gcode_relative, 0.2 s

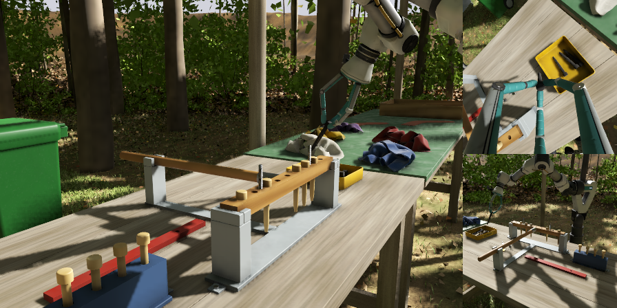R 11 -837 202, 27 -39 -88, -78 45 -44, 14, tips 0 -12 199, 12 7 199, -12 7 199. Base. Camera 636 206 369, -29 -93 -21, -95 30 -1

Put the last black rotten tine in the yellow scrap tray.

G91 G1 X-15.5 Y-21.0 Z-23.8 A-1.3 B-5.6 C-5.2 S0.3
M100 (index) -1.0 0.1 0.0
